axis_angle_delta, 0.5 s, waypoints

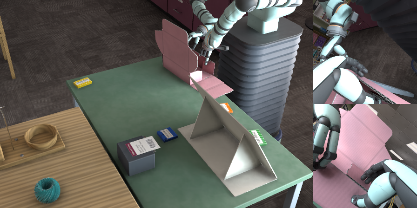R 382 -102 874, 56 18 -81, 81 6 58, 36, tips 13 15 104, 18 63 105, 3 65 106. L 357 21 859, 11 -6 -99, 34 94 -2, 54, tips 12 -6 105, 18 -72 106, 4 -74 105. Base. Camera 1421 1504 1901, -37 -71 -59, -88 47 0

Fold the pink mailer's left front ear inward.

right position: 0.2 -0.1 -0.8; rotation: 0.28 0.92 -0.26 1.3; gripper: 3.3; thumb: 0.0 0.1 0.0; index: 0.0 -0.1 0.0; middle: 0.0 -0.8 -0.1
left position: 0.8 1.3 0.0; rotation: 0.01 -0.01 -1.00 14.1; gripper: 7.0; thumb: 0.0 1.0 -0.2; index: 0.0 -0.5 -0.1; middle: 0.0 -0.5 0.0
base: 0.0 0.0 0.0
